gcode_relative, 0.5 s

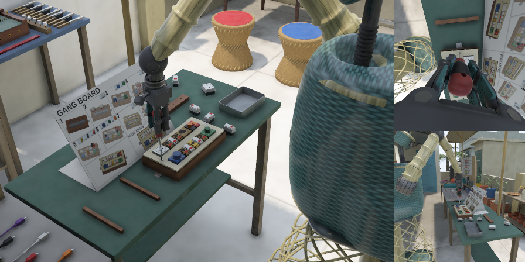R 622 76 1002, -1 -1 -100, 87 -50 0, 30. Base. Camera -110 1146 1905, 39 -71 -59, -88 -47 -2

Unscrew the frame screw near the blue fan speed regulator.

G91 G1 X-0.1 Y-1.4 Z0.4 A0.1 B0.1 C29.5 S0.0
